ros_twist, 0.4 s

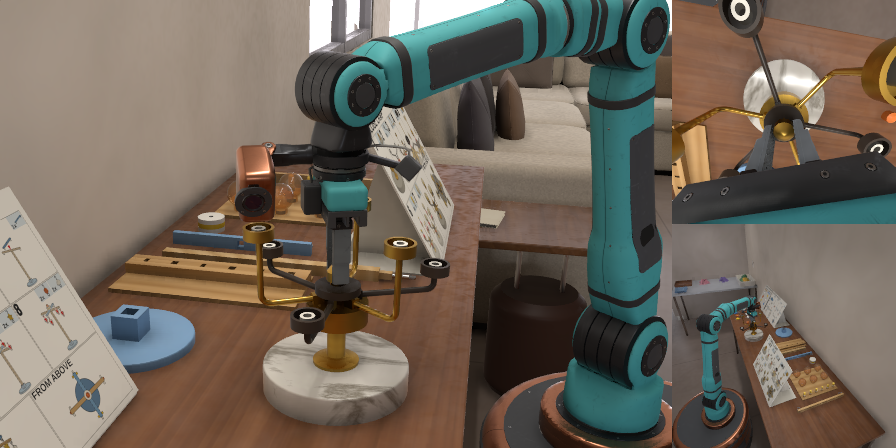R 355 614 166, 0 0 -100, -61 79 0, 27. Base. Camera -48 1437 537, 42 -85 -32, -89 -45 2

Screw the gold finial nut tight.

twist: {linear: {x: 0.000, y: -0.001, z: -0.001}, angular: {x: -0.01, y: -0.01, z: -2.04}}
gripper: {position: 0.010}
cmd_vel: {linear: {x: 0.000, y: 0.000}, angular: {z: 0.000}}
